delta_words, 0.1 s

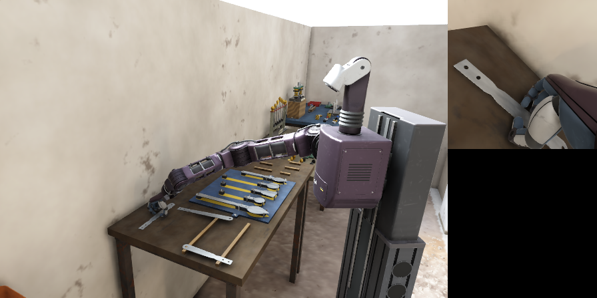R -256 644 1053, 0 100 0, -91 0 42, 10, tips 14 23 91, 15 53 91, 6 37 58, -8 34 52, -17 33 47. Base. Camera 1462, 0 32 95, 100 -1 0

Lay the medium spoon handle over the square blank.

R up 10 away 1 close 10t500503498i501495498m500500498r500500499l500500499 B500500500
